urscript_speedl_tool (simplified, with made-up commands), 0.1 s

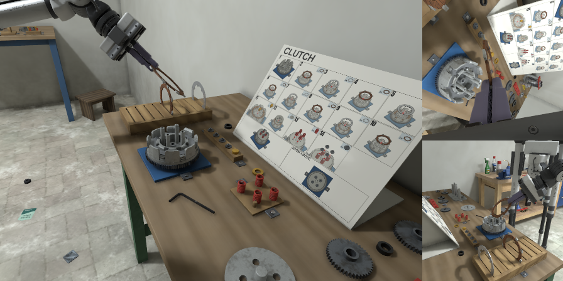R -144 177 668, 75 62 -21, 66 -73 18, 2. Base. Camera 392, 3 51 86, 100 -5 0

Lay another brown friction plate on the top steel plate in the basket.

speedl(in_tool([-0.083, -0.082, 0.086, -0.53, -0.11, 0.43]), a=5)
rq_move(255)
set_base([0.000, 0.000, 0.00])
